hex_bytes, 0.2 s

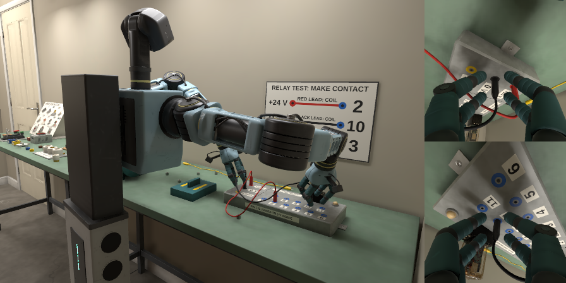R 331 338 849, 1 91 41, -97 10 -21, 24, tips 19 -20 131, 19 20 131, -19 21 132, -19 -21 132. L 109 336 1015, 40 91 -5, 12 0 99, 24, tips 19 20 131, 19 -20 131, -19 -21 131, -19 21 131. Base. Camera 413, 0 19 98, 100 -2 0

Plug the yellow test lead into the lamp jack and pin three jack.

80B7FB7DA800800800C8C8008008008008008008007BA7E58008477E58037F67D9800800800C8E80080080080080080080084C7E98007AE7F1800800800
